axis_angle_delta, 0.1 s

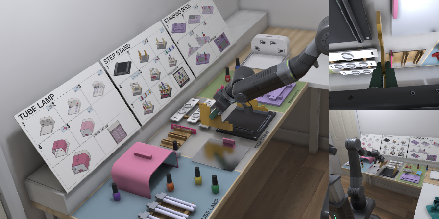R 611 -51 96, 60 -7 -80, 12 99 0, 4. Base. Camera -8 1401 1063, 43 -75 -50, -89 -43 -12

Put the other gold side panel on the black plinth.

position: -3.9 -2.8 0.1; rotation: -0.49 0.73 -0.47 0.3; gripper: 0.0
base: 0.0 0.0 0.0
